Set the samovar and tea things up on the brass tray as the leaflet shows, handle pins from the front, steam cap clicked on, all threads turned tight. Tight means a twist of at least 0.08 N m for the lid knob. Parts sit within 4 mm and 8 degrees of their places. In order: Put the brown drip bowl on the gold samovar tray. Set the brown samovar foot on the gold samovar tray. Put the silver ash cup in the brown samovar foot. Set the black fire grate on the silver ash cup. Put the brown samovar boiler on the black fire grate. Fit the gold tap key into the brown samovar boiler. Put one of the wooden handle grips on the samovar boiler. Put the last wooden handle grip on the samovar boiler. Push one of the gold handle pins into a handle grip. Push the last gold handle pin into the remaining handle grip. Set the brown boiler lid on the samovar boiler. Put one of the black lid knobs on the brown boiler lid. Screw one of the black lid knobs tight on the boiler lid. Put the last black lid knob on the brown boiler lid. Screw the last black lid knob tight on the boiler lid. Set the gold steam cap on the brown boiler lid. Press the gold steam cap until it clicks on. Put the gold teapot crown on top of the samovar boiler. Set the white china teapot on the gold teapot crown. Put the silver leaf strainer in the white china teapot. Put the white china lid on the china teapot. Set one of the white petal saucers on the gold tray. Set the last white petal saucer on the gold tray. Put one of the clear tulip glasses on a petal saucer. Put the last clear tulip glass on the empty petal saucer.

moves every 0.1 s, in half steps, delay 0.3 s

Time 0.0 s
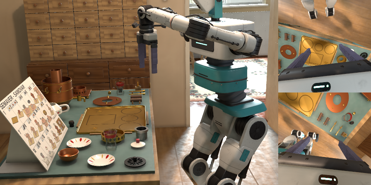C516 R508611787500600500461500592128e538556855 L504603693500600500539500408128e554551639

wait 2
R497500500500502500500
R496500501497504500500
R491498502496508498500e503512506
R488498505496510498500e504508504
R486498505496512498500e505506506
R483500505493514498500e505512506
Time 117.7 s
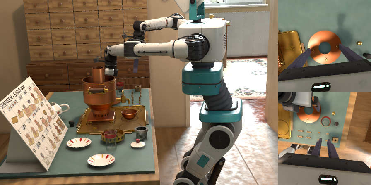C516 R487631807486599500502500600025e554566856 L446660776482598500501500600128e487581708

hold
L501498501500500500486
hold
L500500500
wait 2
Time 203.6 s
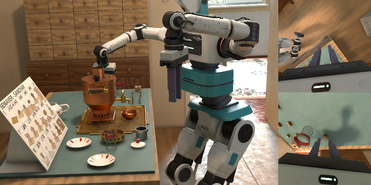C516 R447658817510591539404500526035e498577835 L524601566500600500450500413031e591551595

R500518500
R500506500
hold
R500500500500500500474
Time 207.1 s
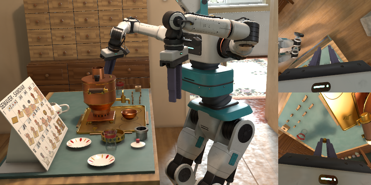C516 R449626764471591529430500429017e482564819 L524601566500600500450500413031e591551595

R511476464500462500500
R510476467500462500500e503486497
R510478467500462500500
R510482469499466499500
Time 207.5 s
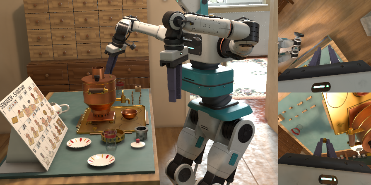C516 R451620755464591519453500412017e482562817 L524601566500600500450500413031e591551595

R507490483499480499500
R502496496500492500500
R500500500
hold
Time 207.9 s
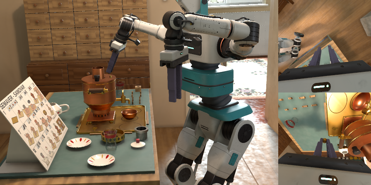C516 R454616748460591509477500403017e482560817 L524601566500600500450500413031e591551595

R501500499500498500500
R503492489500486500500
R508486479500472500500
R511484474500464500500
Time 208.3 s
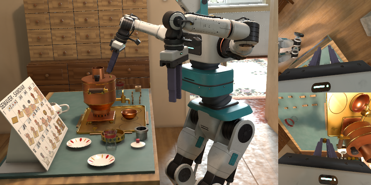C516 R454616748460591509479500402017e482560817 L524601566500600500450500413031e591551595

R511484474499462501500
R511484477500462500500
R510486478499462499500
R510488478499462499500
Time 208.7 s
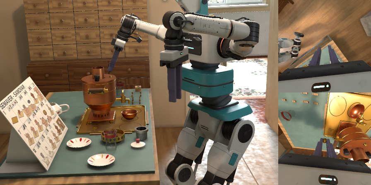C516 R456613744459591500500500400017e483560818 L524601566500600500450500413031e591551595

R511488477500462500500
R511488477500464500500e508496509
R510488475500464500500
R509488474500462500500
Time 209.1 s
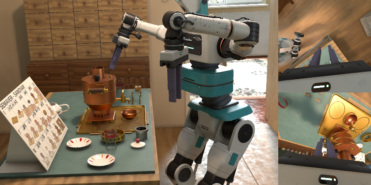C516 R458610739461591488529500404017e485561821 L524601566500600500450500413031e591551595

R509490471500462500500
R509492468500462500500
R509492465497462500500
R504490462497464500500
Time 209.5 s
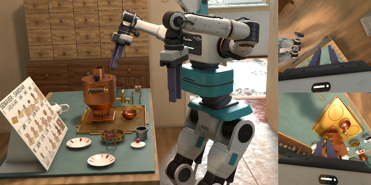C516 R460607733466591478555500416017e486561822 L524601566500600500450500413031e591551595

R504492459500464500500
R503494452500462500500
R500496449500464500500
R497498446500468500500
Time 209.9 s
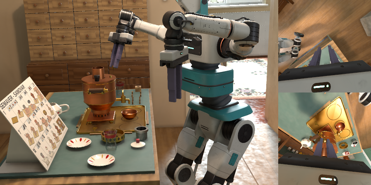C516 R461605726473591469576500435017e484561820 L524601566500600500450500413031e591551595

R496498447499470501500e481484464
R494500452499476501500
R492500459499482501500
R494502463500486500500
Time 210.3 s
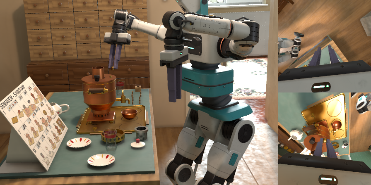C516 R461605714483592464590500457017e480559813 L524601566500600499450499413031e591551595

R493502468500488500500
R494502473499492501500
R496502477499494501500
R496502487500496500500
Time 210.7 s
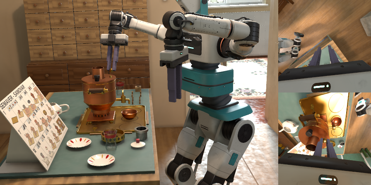C516 R460605705488591462595500469017e476556806 L524601566500600500450500413031e591551595

hold
hold
hold
hold
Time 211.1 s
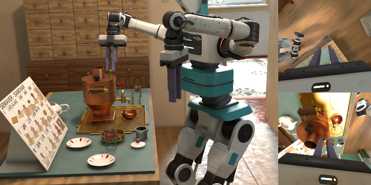C516 R459605701489591461596500473017e474556802 L524601566500600500450500413031e591551595

hold
R500498500
hold
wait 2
R500508500
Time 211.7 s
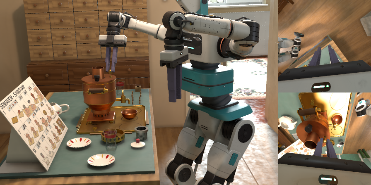C516 R459605701489591461596500473017e474556802 L524601566500600500450500413031e591551595

R500516500
R500518500
R500512500
R500506500
R500502500501500499500
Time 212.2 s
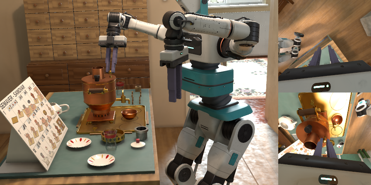C516 R459607701489591461596500473017e474556802 L524601566500600500450500413031e591551595

hold
hold
R500508500
R500514500500500500510
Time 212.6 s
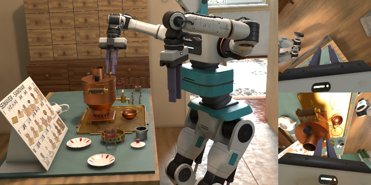C516 R459609701489591461596500473017e474557802 L524601566500600500450500413031e591551595

R499510501500500500508
hold
hold
R500500500
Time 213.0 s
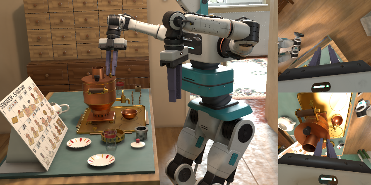C516 R459610701489592461596500473017e474558802 L524601566500600500450500413031e591551595

hold
R500498500
R500490500509500498500
R500484500517500495500
R501486499526500493500
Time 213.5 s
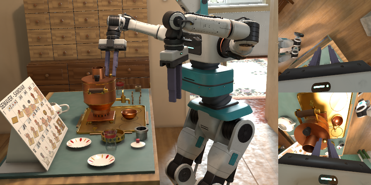C516 R459611702489592461596500473025e474558802 L524601566500600500450500413031e591551595

R501492501530500492500
R501494501533500492500
R501494501533500492500
R500494500527500494500
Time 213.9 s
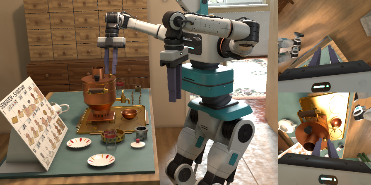C516 R459608702493596472596500473025e472554794 L524601566500600500450500413031e591551595

R500496500520500495500e503480452
R501498501511500498500
R500498500504500499500
hold
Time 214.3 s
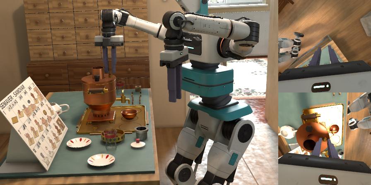C516 R459607702498600495596500473025e471549779 L524601566500600500450500413031e591551595

R500500500500500500475
hold
hold
hold
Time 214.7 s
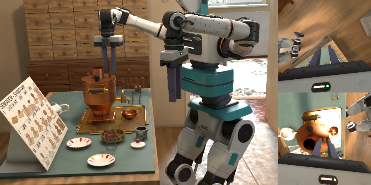C516 R459606702500600500596500473025e471547775 L524601566500600500450500413031e591551595

hold
hold
hold
hold
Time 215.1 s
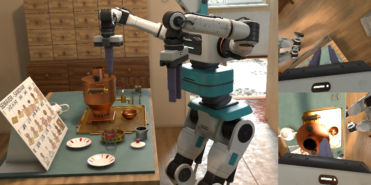C516 R459606702500600500596500473000e471547776 L524601566500600500450500413031e591551595

R500508500
R500516500
R499520501
R499520501
R500528500
R499536501
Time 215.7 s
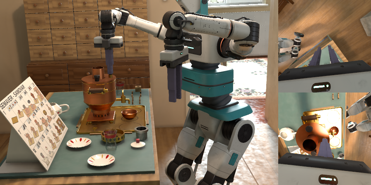C516 R459608702500600500596500473000e471547776 L524601566500600500450500413031e591551595

hold
hold
hold
R496520501
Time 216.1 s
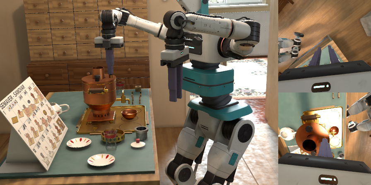C516 R460608702499600499596501473000e471548776 L525601566500600499450499413031e591551595

R496506501
R499488501
R500472497
R510464478496504501500
R520470453496510501500
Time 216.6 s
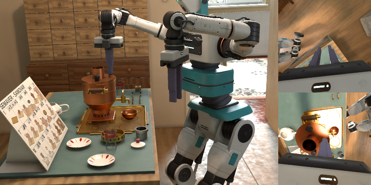C516 R459608702500600500596500473000e471548776 L524601566500600500450500413031e591551595

R529490431496514501500
R539510417496512501540
R538520426499510501540
R532520439500506500540e512496444
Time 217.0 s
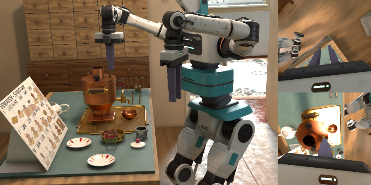C516 R461602697499600499595500470000e472545772 L524601566500600500450500413031e591551595

R530522444500506500540
R532528439499506501540
R529536434497508500540
R525540429496510501540
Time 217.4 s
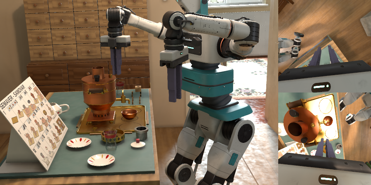C516 R469605681499600498593500463021e474544758 L524601566500600500450500413031e591551595

R517546429494512503540
R507552430491516505500
R491564430487522506500
R478574431484524509500
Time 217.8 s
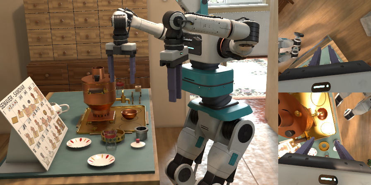C516 R475612667498600497590500457101e477547745 L524601566500600500450500413031e591551595

R468580434485524511500
R461584438485524511500
R459588445488522511500
R460590450490518509500
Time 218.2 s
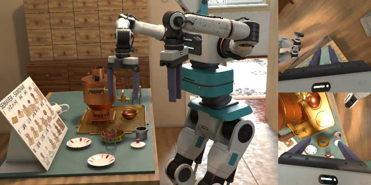C516 R474626652493599490583500444121e479554734 L524601566500600499450499413031e591551595

R465580458493512507500
R471566470494508505500
R481538485
R493512495
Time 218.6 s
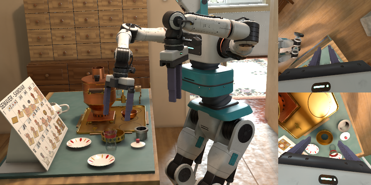C516 R466644640484597484573500431121e482565725 L524601566500600499450499413031e591551595

hold
hold
R500520500
R500538500
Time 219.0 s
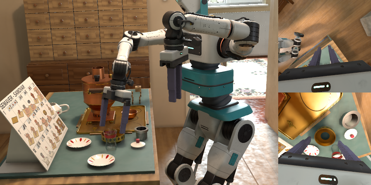C516 R462654636481597482570500429121e485572721 L524601566500600500450500413031e591551595

R500546500
R499540501
R500524500
hold
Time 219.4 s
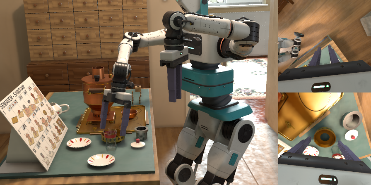C516 R463657635481597482570500429121e485574720 L524601566500600500450500413031e591551595

hold
R501500501500500500471
hold
R500500500
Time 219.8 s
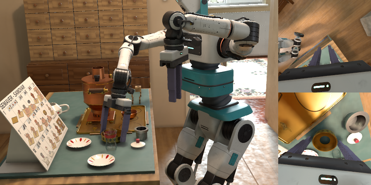C516 R462663635481596482570500429121e486578720 L524601566500600500450500413031e591551595

hold
hold
hold
hold
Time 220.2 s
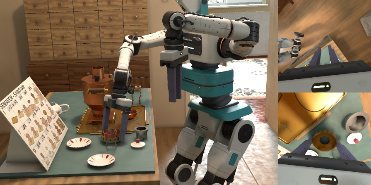C516 R463663636481596482570500429101e486577720 L524601566500600500450500413031e591551595

hold
R497468505500502500500
R491434514500506500500
R485410522500508500500
R484402530501508499500
R483396532501508499500e488430535
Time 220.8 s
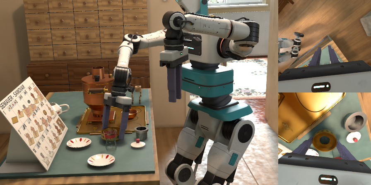C516 R462658636481596482569500428102e485576720 L524601566500600500450500413031e591551595

R483396532
R481398536500504500500
R482402543500504500500
R484406552500506500500
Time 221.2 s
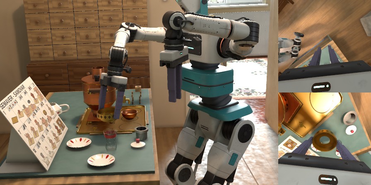C516 R458637643480597483565500424102e481562727 L524601566500600500450500413031e591551595

R484410560501506499500
R484416566501506499500
R483420571501506499500
R483424577500508500500
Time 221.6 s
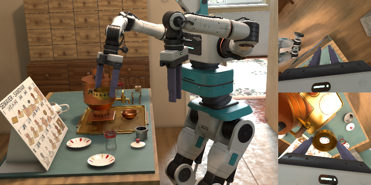C516 R455616653479596483562500422102e479550737 L524601566500600500450500413031e591551595

R483430583500510500500
R482442588501510499500
R481452592501508499500
R479472599503508500500
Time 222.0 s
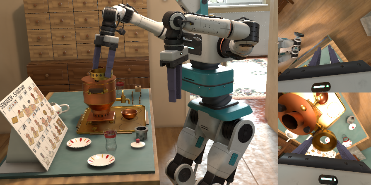C516 R451599669479596484558500419102e477541751 L524601566500600500450500413031e591551595

R479492602503510500500
R481510590500508500500e500506581
R485520570500506500500
R492514539
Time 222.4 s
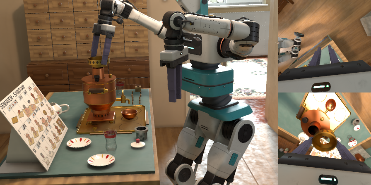C516 R447590689478596486553500415102e476537769 L524601566500600500450500413031e591551595

R498504513
hold
hold
R499518499
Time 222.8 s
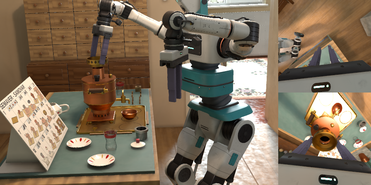C516 R444593702477596487549500413102e476539783 L524601566500600500450500413031e591551595

R499534499
R500534500
R500520500
R501508499
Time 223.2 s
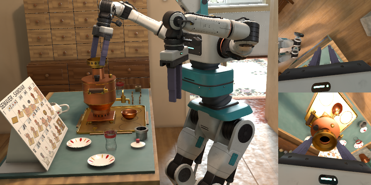C516 R444596702477596487549500413102e475540783 L524601566500600500450500413031e591551595

hold
R500502500
hold
R500502500500500500514
hold
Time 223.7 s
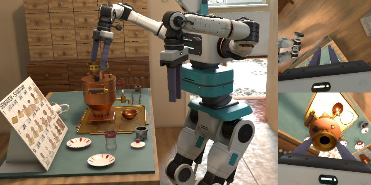C516 R444599702477596487549500413102e475542784 L524601566500600500450500413031e591551595

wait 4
R500498500
R500486500
R500472500
R500466500
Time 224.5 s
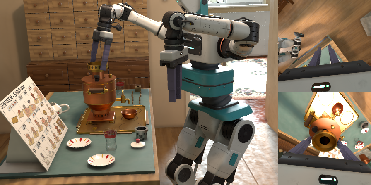C516 R444600702477596487549500413116e474542784 L524601566500600500450500413031e591551595

R497466500500500500512
R485464498500504503500
R469464493497506505500
R445474490495508510500
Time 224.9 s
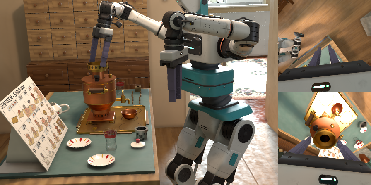C516 R444595702477596487549500413116e475540783 L524601566500600500450500413031e591551595

R424488490494510514500
R415512495495510512500e494508487
R415532504495510510500e491516492
R417550512497510508500
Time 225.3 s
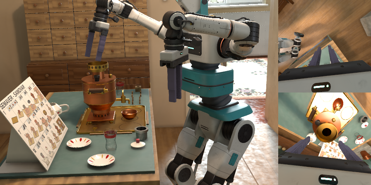C516 R437588700473595486546500411128e476538781 L524601566500600500450500413031e591551595

R418562517497508505500
R424568517497506505500
R428572516498506504500
R431576513498504504500
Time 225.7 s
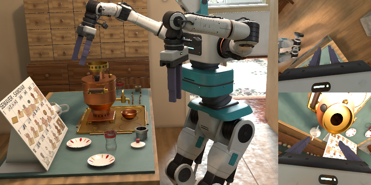C516 R419594701465593486539500408128e474542778 L524601566500600500450500413031e591551595

R434578511498504504500
R436578512
R437578511500502503500
R437580508
